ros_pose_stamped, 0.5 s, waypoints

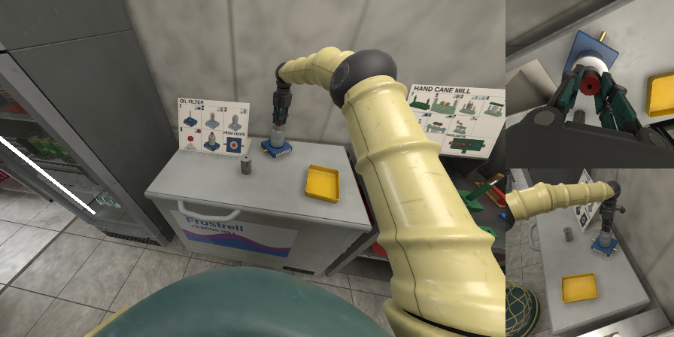R 975 83 199, 0 0 -100, -57 -82 0, 30. Camera 130 20 657, 69 17 -70, 24 -97 0
pose: {position: {x: 0.9746, y: 0.0828, z: 0.1989}, orientation: {x: -0.955, y: 0.298, z: -0.002, w: 0.000}}
gripper: {position: 0.0299}

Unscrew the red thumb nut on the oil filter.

pose: {position: {x: 0.9738, y: 0.0824, z: 0.1985}, orientation: {x: -0.972, y: -0.234, z: 0.007, w: -0.001}}
gripper: {position: 0.0206}
